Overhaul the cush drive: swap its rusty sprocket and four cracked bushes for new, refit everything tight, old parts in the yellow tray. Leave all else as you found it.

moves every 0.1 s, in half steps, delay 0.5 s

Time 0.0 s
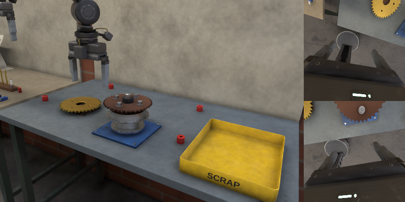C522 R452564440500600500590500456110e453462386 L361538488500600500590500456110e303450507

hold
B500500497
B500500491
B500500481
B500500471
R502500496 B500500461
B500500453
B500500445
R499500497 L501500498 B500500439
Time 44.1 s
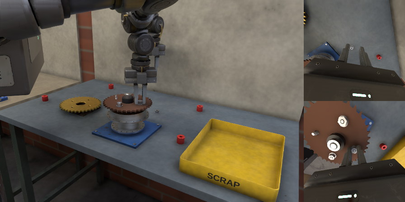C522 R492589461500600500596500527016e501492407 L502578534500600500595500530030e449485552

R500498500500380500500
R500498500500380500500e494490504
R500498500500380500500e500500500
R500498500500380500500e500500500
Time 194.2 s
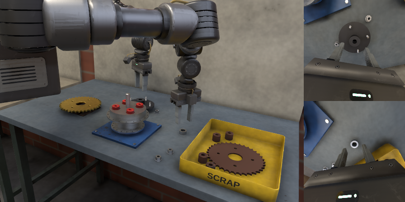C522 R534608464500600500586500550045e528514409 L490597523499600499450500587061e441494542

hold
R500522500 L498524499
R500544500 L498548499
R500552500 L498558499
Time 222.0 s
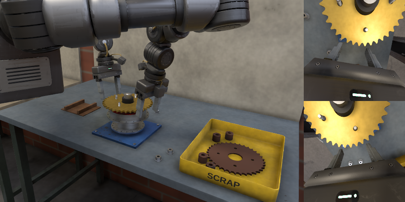C522 R498593448485598515571500570070e538502390 L461593486514598485429500430069e430499548

R518446484507402484500e491444485 L565444535501464512492e502450481
R532466472507400484483e496460470 L590480548500464511483e519484478
R546484461506400485500 L605500555502466510500
R555496454505398485489 L606502558503466508490
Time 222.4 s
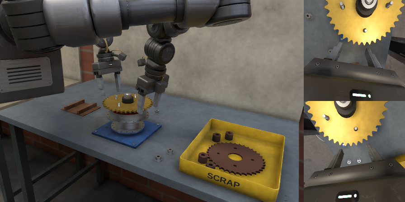C522 R499588449486598514565498576070e538498389 L462587487514598485430499428069e429494548

R555504450505398485500 L605506555503464508500
R547510453504398486492e503500458 L598516554504464506491
R541522461503398488500e502506470 L591538551506460507500
R535536470501398487500e505514485 L582564547508458508500
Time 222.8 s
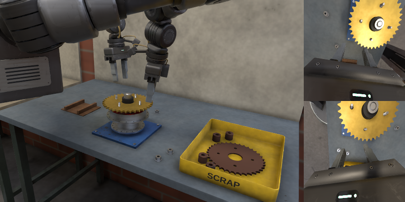C522 R502577445489599511506489599049e536487386 L473576493510599489449496414049e430484544

R525556478500398489500e508530501 L563590536506460507500
R517570486500398491500e509538515 L542604525507466505500
R508582492500400491500e508546527 L519598513505472502500
R502586496500402491500 L505584504505480502500
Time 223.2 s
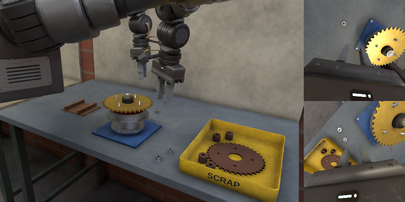C522 R512577435492599508437489577030e537487376 L495577504506600493473495404030e439488536

R499578497499412493500 L499562502504486502500
R500564500498428495500 L500542500503492499500
R500546500497448497500 L500524500503494499500
R500532500499464497500 L497514501
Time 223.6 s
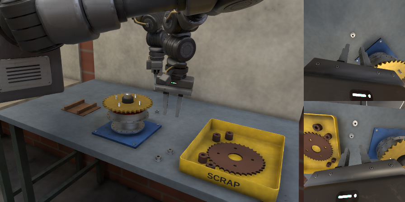C522 R518588430495600504401495514030e538492375 L509593512501600497501497400030e451502523

R500516500501480498500
R500508500501490498500
R498502499
hold
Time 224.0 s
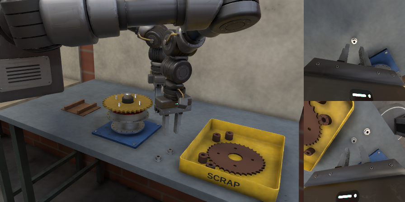C522 R519604430499600501412499453030e539502382 L510607512500600500513500401030e453513519

hold
L500500500
R500504500 L500504500
R501522498 L502522501
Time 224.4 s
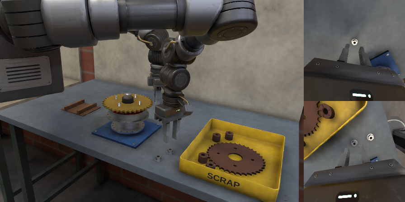C522 R519609430500600500421500438030e539505384 L509609512500600500514500401030e453514519

R503540497 L504540502
R503546499500502500500 L504548500
R502540501 L503540499
R500528500e501530498 L498528499e501518494
R498516499e501526492 L498516499e504510495
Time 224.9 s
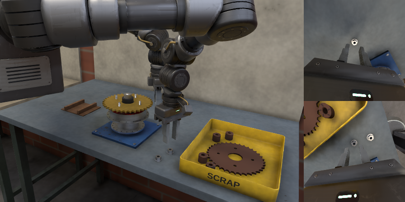C522 R519609430501600500422501438030e539505384 L510609512500600500514500401030e453514519

Le499502497
L500502500
hold
R500500500500500500470 L500500500500500500470
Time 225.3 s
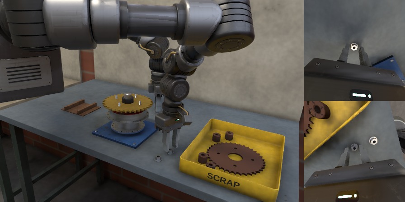C522 R519618429500600500421500439030e539512385 L510618513500600500514500401030e454521516

hold
R500500500
hold
hold
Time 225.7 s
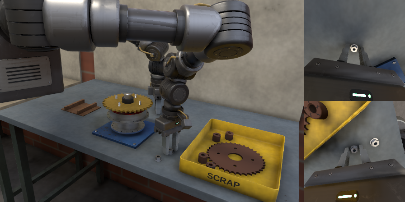C522 R519620429500600500421500439030e539515384 L510620513500600501514500401030e455522515

hold
hold
hold
R500474500500492500500 L500466500500502500500
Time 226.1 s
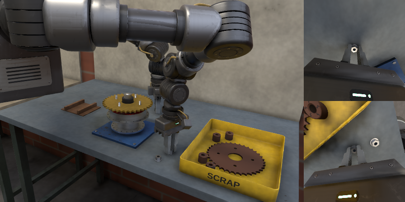C522 R519620429500600500421500439016e539515384 L510620513500600500514500401016e455522515

R500448500500480500500 L499428502500504500500
R500430500500452500500 L499392502500508500500
R498426499500424500500 L496374498499512502500
R501420494497414501500 L491368492499514502500e485396515
R503412484497420501500 L480374480499516502500
R506402472500432500500 L454396456499518502500
